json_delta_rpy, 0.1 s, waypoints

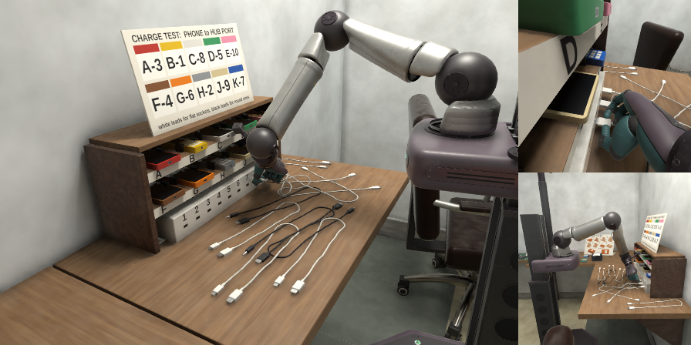R 567 -43 24, 47 -15 -87, -29 -96 0, 3, tips 13 34 106, 18 60 109, 7 45 63, -10 43 56, -22 42 51. Base. Camera 112 922 479, 40 -84 -37, -91 -41 -5

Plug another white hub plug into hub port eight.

{"arm": {"position": {"x": 10.9, "y": -2.3, "z": 0.2}, "rotation": {"roll": 0.0, "pitch": -0.5, "yaw": 0.7}, "grip": 0.00, "thumb": {"thumb_x": 6.8, "thumb_y": 20.6, "thumb_z": -13.2}, "index": {"index_x": 5.0, "index_y": -22.7, "index_z": -15.9}, "middle": {"middle_x": 0.0, "middle_y": 0.0, "middle_z": -0.1}, "ring": {"ring_x": -0.5, "ring_y": -0.1, "ring_z": 0.2}, "little": {"little_x": 0.6, "little_y": -0.8, "little_z": 1.7}}, "base": {"forward": 0.1, "left": -0.1, "turn_left": 0.0}}
